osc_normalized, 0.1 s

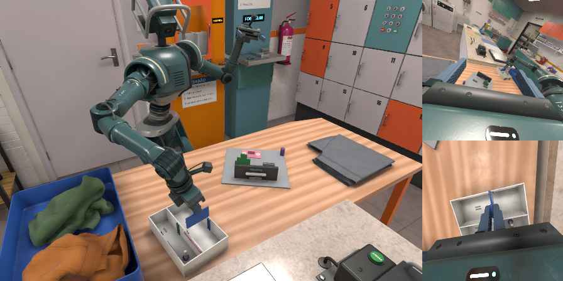R 409 -602 968, 20 27 -94, 82 -58 1, 6. L 412 237 1337, 41 -91 -7, -89 -41 21, 110. Base. Camera 634 -1119 1536, -28 82 -50, 95 31 -2

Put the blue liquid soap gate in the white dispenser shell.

[-0.002, 0.000, -0.018, 0.000, 0.000, 0.000, 1.00, 0.000, 0.000, 0.000, 0.000, 0.000, 0.000, -1.00, 0.000, 0.000, 0.000]
